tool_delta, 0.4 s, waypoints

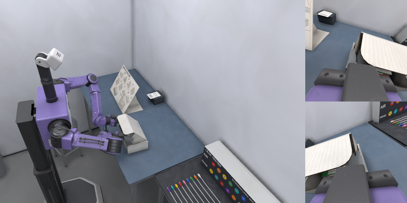R -97 1289 1213, 91 30 28, 27 9 -96, 2. L -174 1289 1409, 86 30 41, 45 -8 -89, 7. Base. Camera 2222, 3 61 79, 100 -4 0

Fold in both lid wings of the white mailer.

R500500500500500500501 L500498492500498499519 B500500500
